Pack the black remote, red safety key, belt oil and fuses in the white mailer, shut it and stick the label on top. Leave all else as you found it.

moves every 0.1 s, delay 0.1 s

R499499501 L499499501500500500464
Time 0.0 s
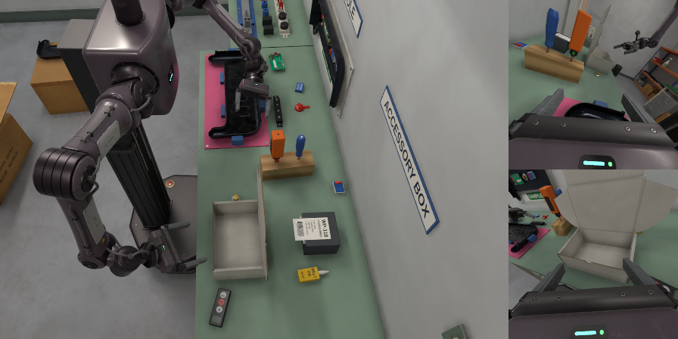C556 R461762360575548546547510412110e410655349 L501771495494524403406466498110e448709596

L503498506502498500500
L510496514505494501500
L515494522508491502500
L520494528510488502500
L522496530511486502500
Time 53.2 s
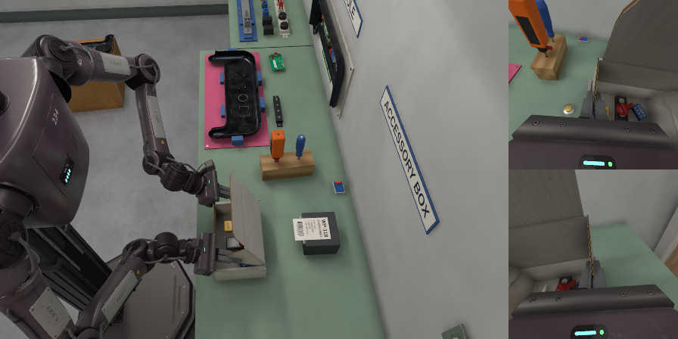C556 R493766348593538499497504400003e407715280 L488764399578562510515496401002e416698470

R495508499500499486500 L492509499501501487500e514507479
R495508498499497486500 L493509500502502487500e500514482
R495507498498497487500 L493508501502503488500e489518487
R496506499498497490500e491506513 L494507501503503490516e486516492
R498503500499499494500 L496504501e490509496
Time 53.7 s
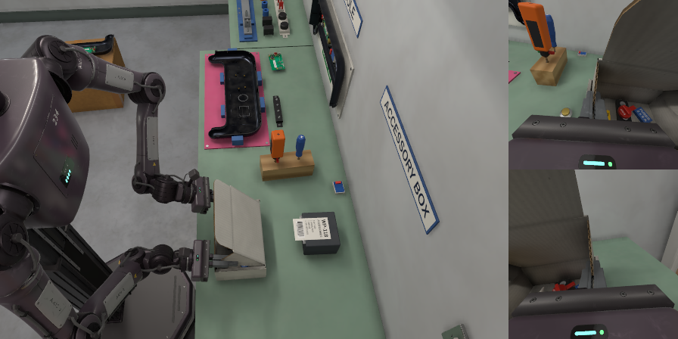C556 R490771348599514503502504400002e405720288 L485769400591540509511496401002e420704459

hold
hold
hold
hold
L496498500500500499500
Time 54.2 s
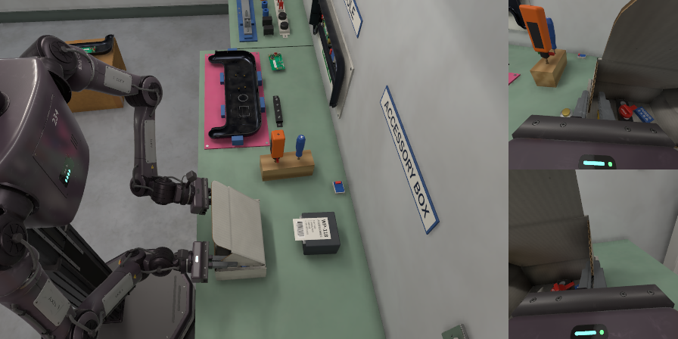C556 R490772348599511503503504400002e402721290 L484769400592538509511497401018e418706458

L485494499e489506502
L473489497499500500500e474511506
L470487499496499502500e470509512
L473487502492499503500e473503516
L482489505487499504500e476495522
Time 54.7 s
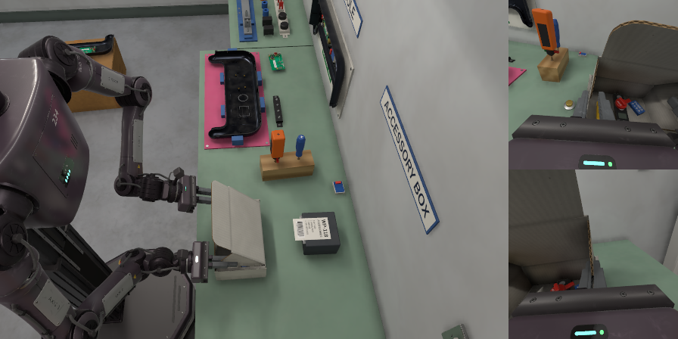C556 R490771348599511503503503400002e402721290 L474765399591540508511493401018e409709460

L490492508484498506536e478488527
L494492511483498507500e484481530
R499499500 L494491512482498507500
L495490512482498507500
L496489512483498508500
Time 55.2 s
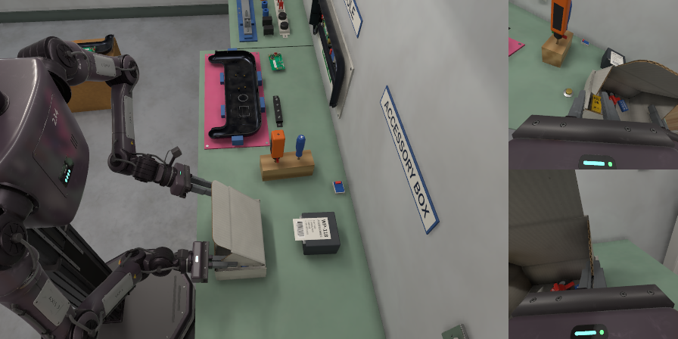C556 R490771348599511503503503400002e402721290 L469760404586551496518464408036e398702475

L497487512483498509500
L498486512483497509500
L498486511484497509500
L498485510484497510500
L499483509484497511500
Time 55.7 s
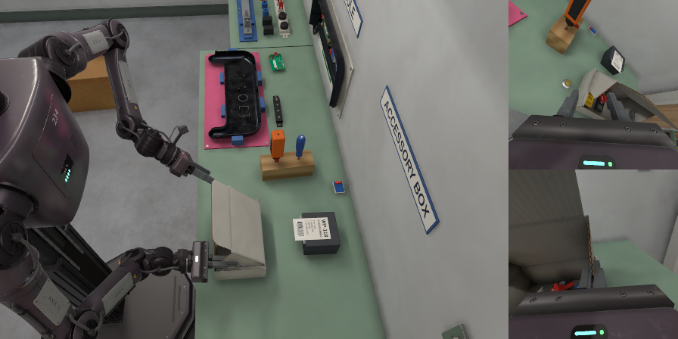C556 R490771348599511503503503400002e402721290 L468753411577562483530442424054e393682490

L500482508485496512500
L501481505485496512500
L502480501486496513500
L503479497487495514500
L505478492487494514500
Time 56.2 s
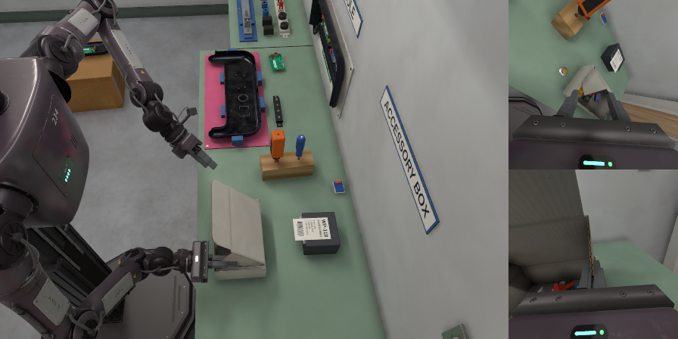C556 R490771348599511503503503400002e402721290 L470742414564571470549432446054e388664497

L506478487488493514500
L507479481490493515500
L509479475491492515500
L511480471491491515500
L511483466492490515500e550515479
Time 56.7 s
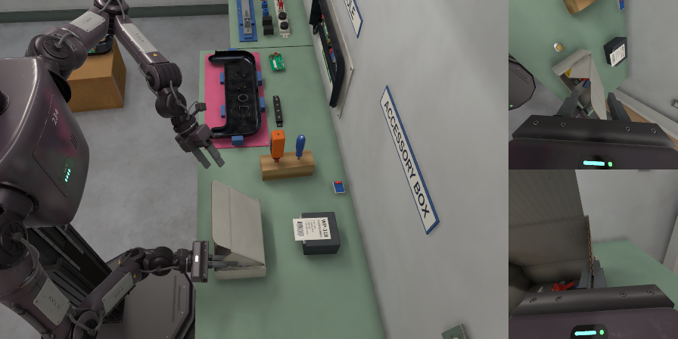C556 R490771348599511503503503400002e402721290 L475731405549578462573439468054e397666495

L511485461493489515500e555513473
L511488458494489514500
L511492457495489514500
L510498456495488515500
L509503458495488514500
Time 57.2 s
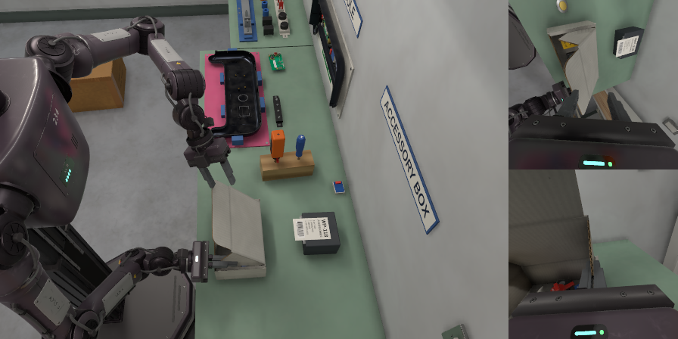C556 R490771348599511503503503400002e402721290 L482724384534585460591459492054e425673480

L506510468496490511500
L503515480497493508500
L500511491498496504500
hold
hold
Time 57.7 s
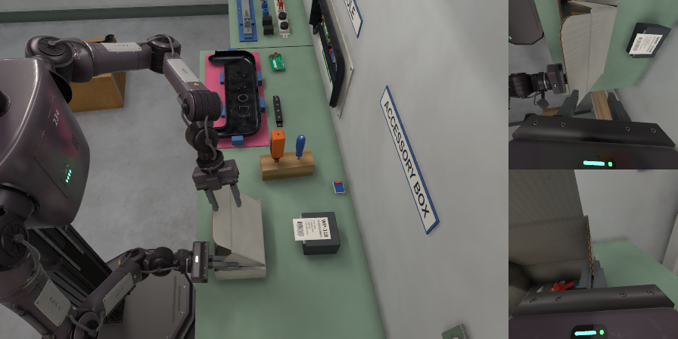C556 R490771347599511503502503400002e402721290 L485730371526588459596474507054e437678466

hold
hold
hold
R500500499 L500500500
hold
L500499499
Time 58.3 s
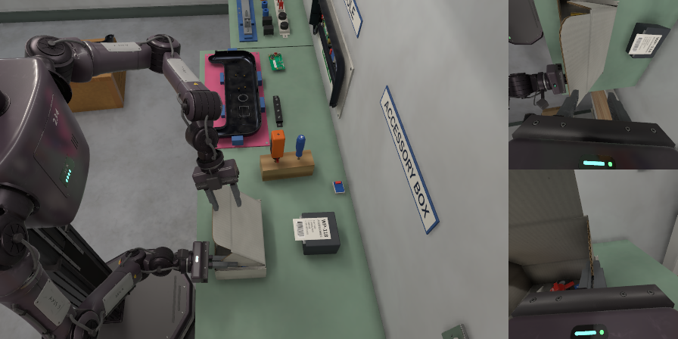C556 R490772348599511503503503400002e402721290 L485730371526587459596474507054e436678466

hold
hold
hold
L500511500500501500500
L500521501
L493523501
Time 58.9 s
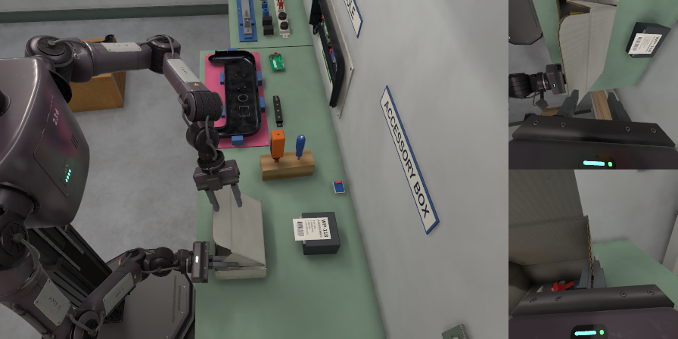C556 R490772347599511503502503400002e402721290 L485732371526587459596474506054e436679466

L487520500500500499500
L486520499501500497500
L488521500501500495500
L492520500501500493500
L496517500501500492500e490506506
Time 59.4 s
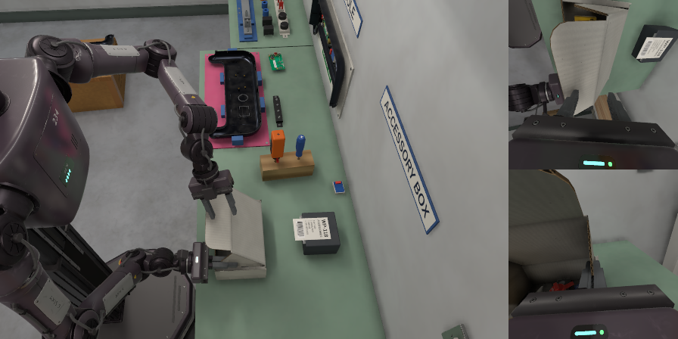C556 R490772347599510503502503400002e402721290 L481743371529586459595471506054e431684468

L499516500501500492500e491505506
L501515500500500492500e491506505
R499499500 L504516500500500493500
L506517501501500495494
L509516501501500500500
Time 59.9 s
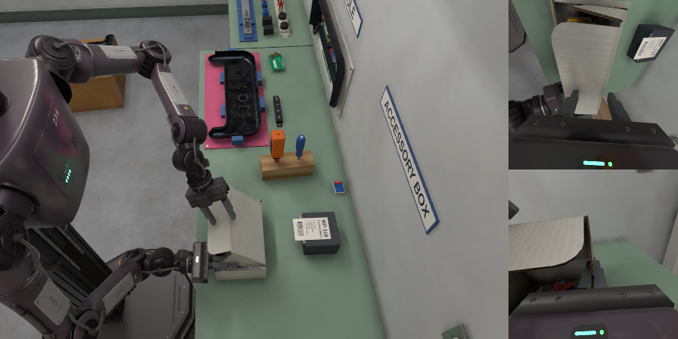C556 R490772347599510503502503400002e402721290 L481751371541582459590458505054e426687471

L511516501500500505484
L514514501500500506500
R499499500501499500514 L514513501500500506500
L509511501
hold
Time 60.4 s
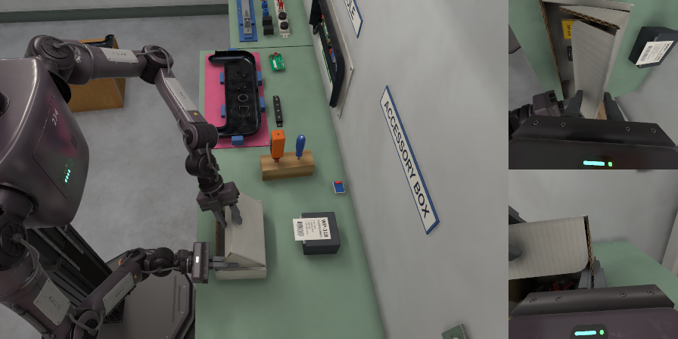C556 R490772347599511502502503400003e403721290 L488758371536584459593463505039e429689467

hold
R495499501
R484498499
R471497497e478501494
R465495489500499502500e468497482
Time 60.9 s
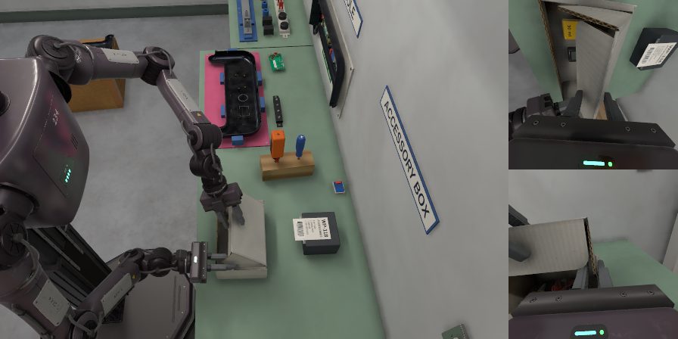C556 R488771347599511503503504400017e401721289 L489759372535584459593464505040e429689466

R468494477499497504518e474489466 L498502500
R478492464499493508500 L496506499501500495500
R488489455499490511500 L493511499501500489500
R493483452497491513500 L491515499501500485500
R494479455495493513500 L490516499501500482500
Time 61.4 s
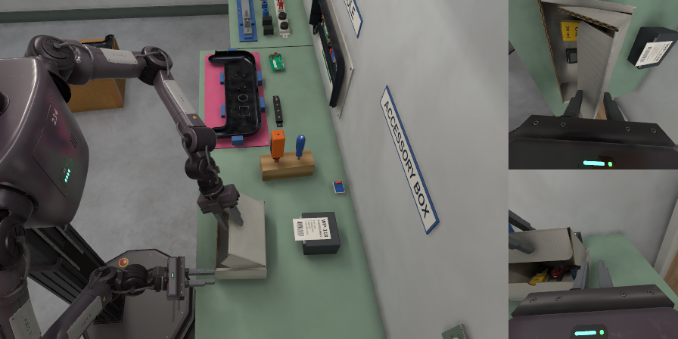C556 R474767333597522512512503401017e391710266 L487761371542581460590456505039e426690468

R495480464495495510500 L490517500501500482500
R497484474496496506500 L490516501501500484511
R499490486498497503500 L488513501500500496500
L486508501499500509520
L488504500499500516500e505496499
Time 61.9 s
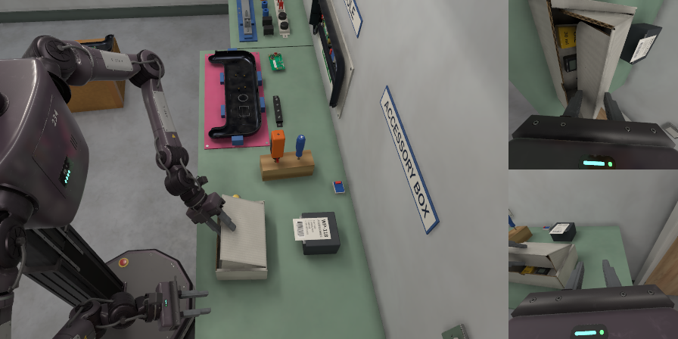C556 R472759315590539519521499402035e393686245 L483769371561569461576435504041e420695470

L492501500499500518517
L492500500499500519500
L491499500499500518500
L490501501500500516500
L491503501500500513500
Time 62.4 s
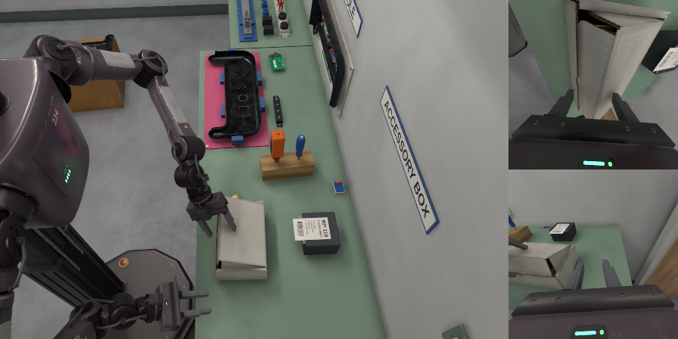C556 R473759315590539519521499402035e394686245 L478770371536584459593463505072e423694468

L492508501500500507500
L493513500
L494517500
L495517500
L497514500
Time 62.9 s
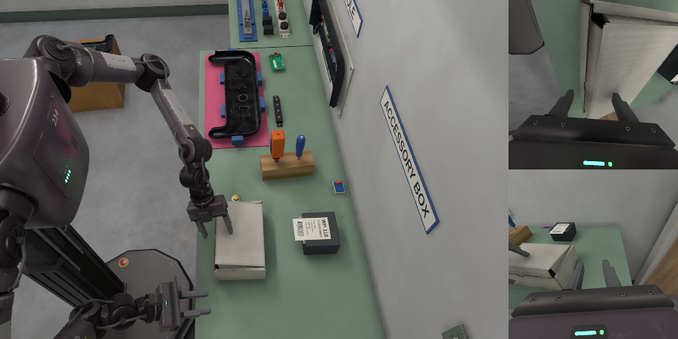C556 R472759315590539519521499402035e394686245 L475775371526588460596474506072e424695466

L498511501
L498506501
L498503501500500501500
hold
hold
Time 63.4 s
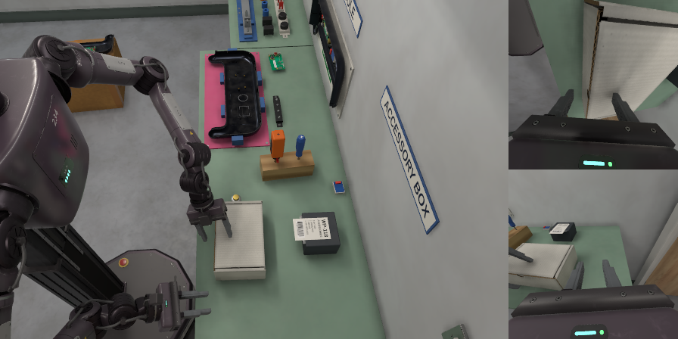C556 R472759315590539519521499402035e394686245 L474779371526588459596474505072e423697465

hold
hold
hold
R498499502
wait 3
R505496500504502503500 L499488500
R512493500508504505500 L500476503
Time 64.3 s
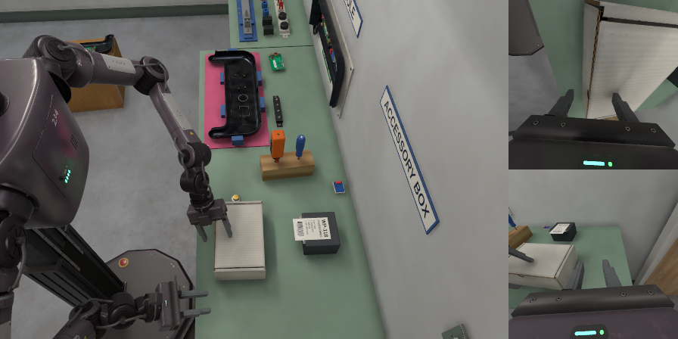C556 R472759316590539519521499402035e393686246 L474780371526588459596474506072e423697465

R516490502511505507500 L510472513499500500500
R517489504513506510500 L518474525499501501460e504481515
R517489506513506511500 L522477533499501501460
R516489508513507511500 L523481536500501500460
R515490509512507511500 L524485537
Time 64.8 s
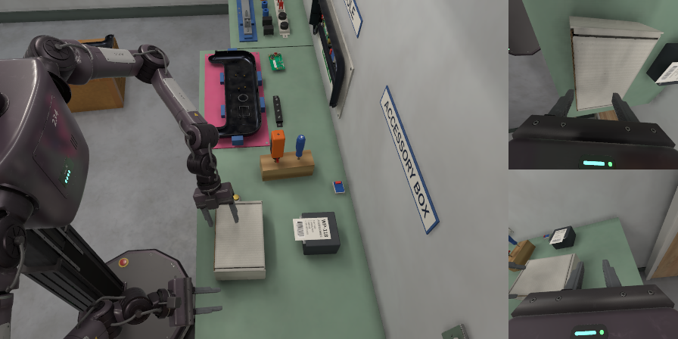C556 R481754317585549520510522403035e397681243 L481767380525587458597475505072e424689471

R515491510512507511500 L526488536500501499460
R515491511512508512500 L528491535500501499460
R515491513511509512500 L528493534500501500467
R515492514511510512500 L522494528
R515494515511510512500 L515495522
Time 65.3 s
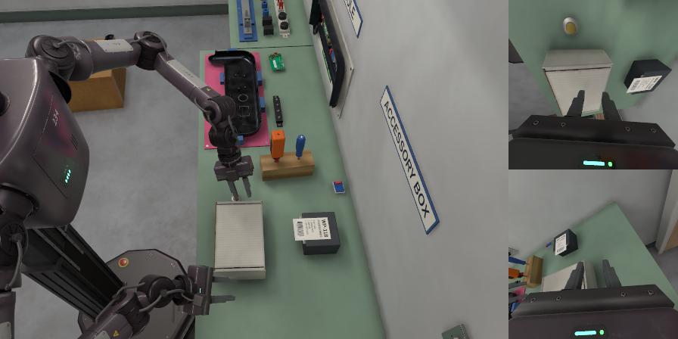C556 R490749322576562520489543410035e402679243 L496761399524587458597474503031e424682476

R515495516510510511500 L507497512
R515495518509511511500
R516497521509512510500
R517500523509513509500
R519503526509514509500
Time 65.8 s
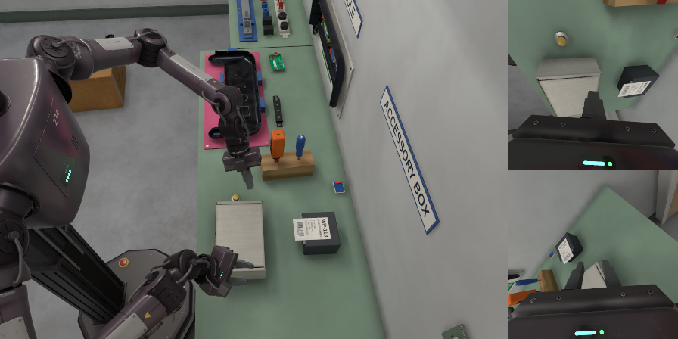C556 R500747332566573517461553425035e411690252 L500760405524587458597475503000e424681477

R520505529508514508500
R520508532508515506500
R521511534508516504500
R522514536508516502500
R522518538508516500500
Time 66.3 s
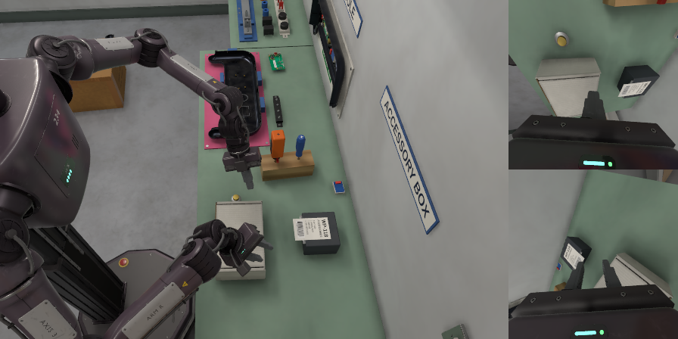C556 R512751348561579512436557449035e423706274 L500760405524587458597475503000e424681477

R522521538508516499500
R522523538509516497500
R522524538509516496500
R521524535509515496500
R517521525508512497500
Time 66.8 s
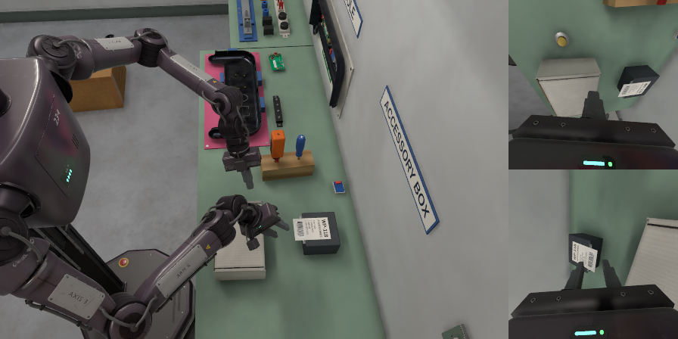C556 R525763370564576505426564480035e434708296 L500760405524587458597475503000e424681477

R512516515506509498500
R505508505503505499500
hold
R499499497
hold
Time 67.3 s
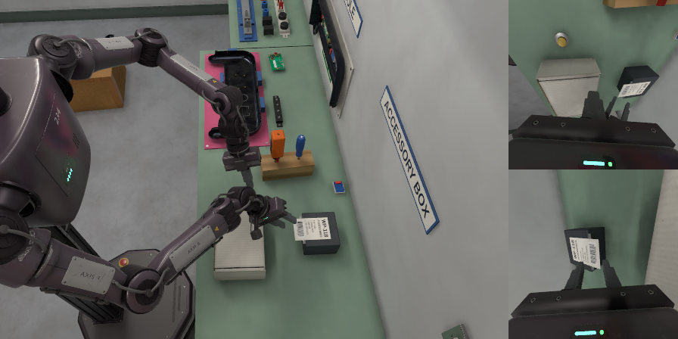C556 R530770378567575502425567497035e437707309 L500760405524587458597475503000e424681477

hold
hold
R500499499
R500499498
hold
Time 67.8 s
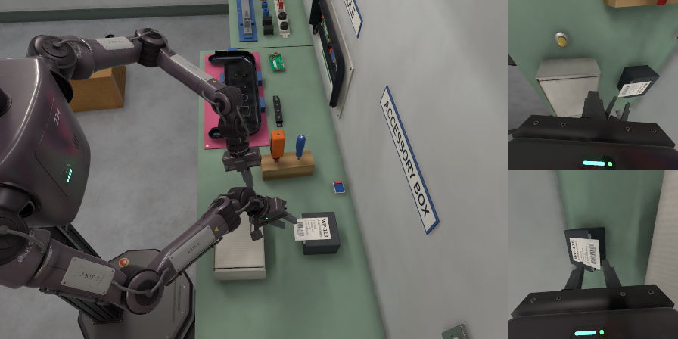C556 R530770378567574502426567497035e437707309 L500760405524587458597475503000e424681477

hold
hold
R506508499
R514516499
R516518500
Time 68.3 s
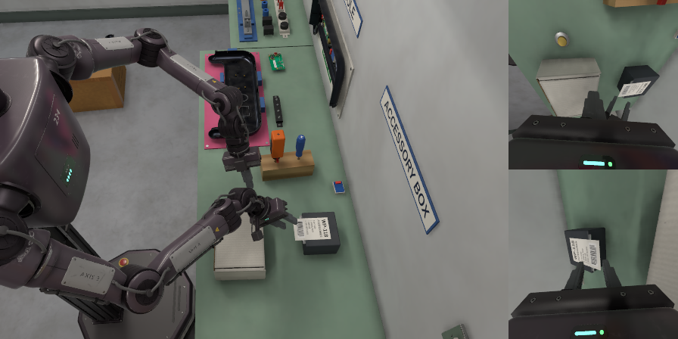C556 R532772378567574502426567497035e438707310 L500760405524587458597474503000e424681477

R515518500
R513515499
R510511499
R506501499
R501492498
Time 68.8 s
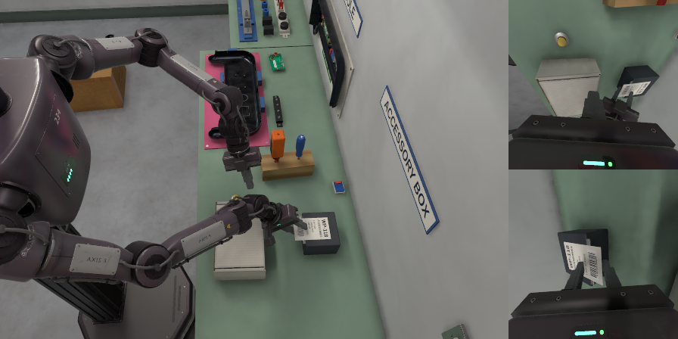C556 R541781378567574502426567496035e441703322 L500760405524587458597475503000e424681477

R500488497
R500488497
R500491499
R499496499
hold
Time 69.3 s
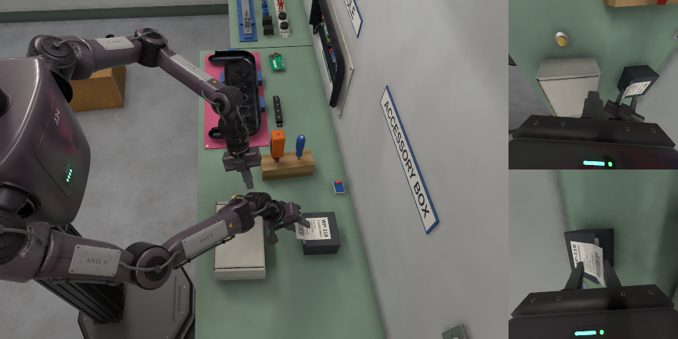C556 R542777378567574503426567497035e442702320 L500760405524587458597475503000e424681477

R498499499500500500466
hold
hold
hold
hold
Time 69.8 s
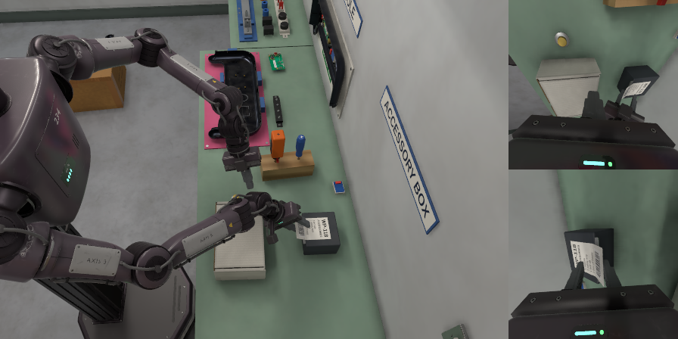C556 R542777378567575502425567496035e442702320 L500760405524587458597475503000e424681477

hold
hold
hold
R500497499501500499500
R498493499501500496500
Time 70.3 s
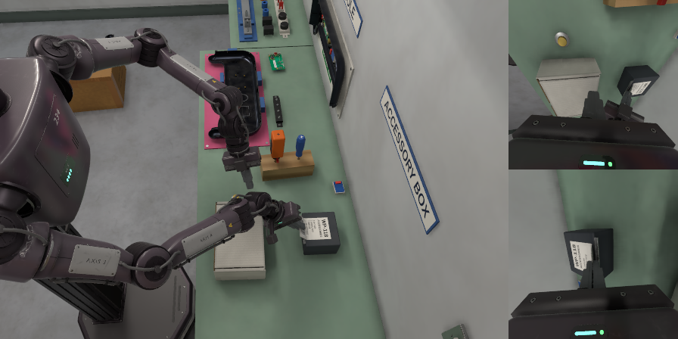C556 R541777378566575502425566497000e441703320 L500760405524587458597474503000e424681477

R496489499500500493500 L499499499
R494488498500500492500
R491486498501500491500
R491485499501499491500
R492486499501499491500
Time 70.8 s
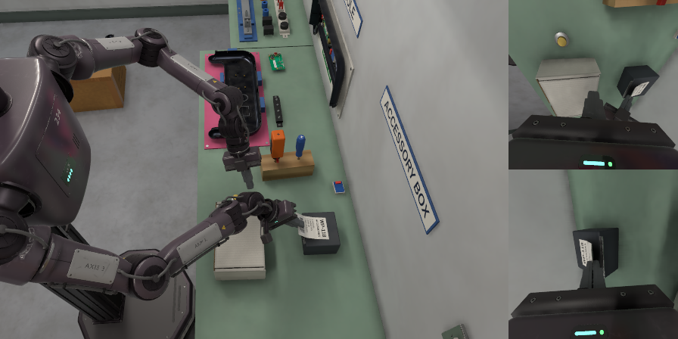C556 R540772378575566503434575497000e440705313 L500760405524587458597475503000e424681477

R493486499500500491500
R493486499500501491500
R494486499501500492500
R494489498501500493500
R496493499
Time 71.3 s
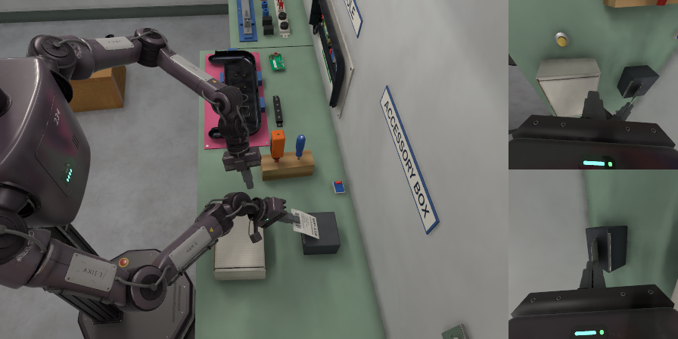C556 R536765378584553504447585498000e439705307 L500760405524587458597475503000e424681477

R498497499500500498500
hold
hold
R486496497501500500500
R472492495502500500500e497500480
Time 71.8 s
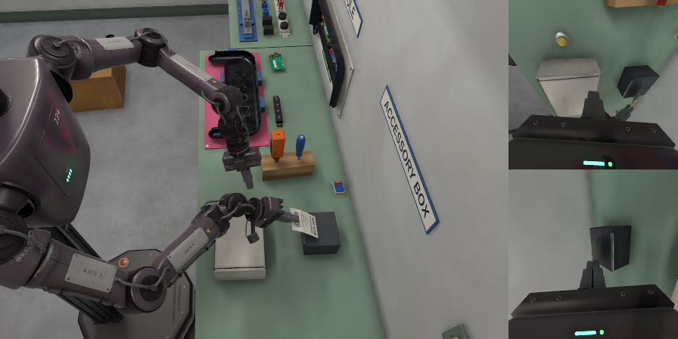C556 R535763378587550504450587498000e440705307 L500760405524587458597475503000e424681477

R460490491502499500500
R454489490502498501500
R450489493
R450488497501500501500
R450489497500502502500
